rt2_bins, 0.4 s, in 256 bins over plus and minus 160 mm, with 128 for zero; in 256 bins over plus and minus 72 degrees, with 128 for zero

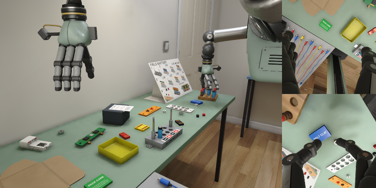R 349 -518 122, -1 1 -100, -65 76 1, 28, tips 0 -24 145, 23 103 129, 0 22 147, -23 103 129. L 521 398 325, 0 0 -100, 35 -94 0, 126, tips 0 76 145, 23 -74 147, 0 -74 147, -23 -74 147. Base. Camera 129 783 428, 46 -85 -27, -88 -47 -1

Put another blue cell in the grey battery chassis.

0 105 61 118 128 128 128 197 128 128 128 128 128 128 128 128 128 128 128 128 128 128 128 128 128 128 0 128 128 128 128 128 128 128 128 128 128 128 128 128 128 128
